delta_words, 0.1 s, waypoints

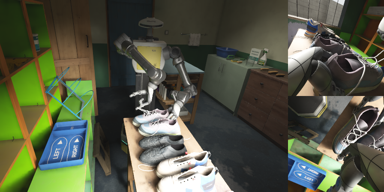R -39 495 946, -90 40 -16, 41 91 0, 58, tips 10 0 134, 16 101 136, 7 47 80, -11 43 71. L 161 633 972, -77 63 -10, -11 2 99, 66, tips 12 -7 134, 28 -89 135, 9 -90 135, -10 -93 131. Base. Camera 869, 2 43 90, 100 -5 0

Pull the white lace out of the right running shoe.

R left 4 down 1 near 5 tipright 1 open 1t500500500i500500500m500500499r500499500 L right 6 down 19 away 1 tipaway 1 close 14t505450488i495530494m497519497r499507500 B500500500
